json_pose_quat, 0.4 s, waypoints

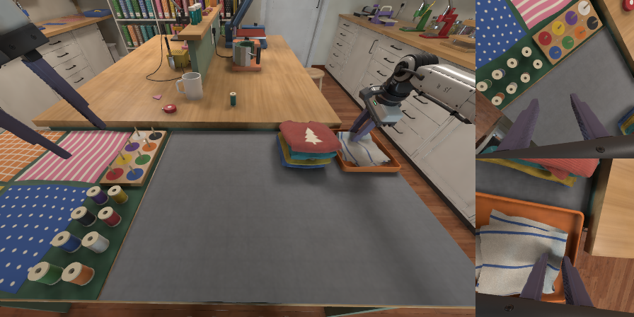R 669 -430 851, 24 0 -97, 97 0 24, 26. L 386 267 1071, 17 -14 -98, 85 -48 22, 59. Base. Head 0 46. Camera 151 0 1257, 70 0 -72, 0 -100 0
{"right": {"position": [0.669, -0.430, 0.851], "rotation": [0.086, 0.703, 0.700, 0.086], "gripper": 0.026}, "left": {"position": [0.386, 0.267, 1.071], "rotation": [0.103, 0.861, 0.497, 0.042], "gripper": 0.059}, "base": [0.000, 0.000, 0.000], "head": [-0.001, 0.798]}

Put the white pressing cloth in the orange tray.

{"right": {"position": [0.682, -0.429, 0.877], "rotation": [0.088, 0.703, 0.700, 0.088]}, "left": {"position": [0.385, 0.267, 1.071]}, "head": [-0.001, 0.800]}
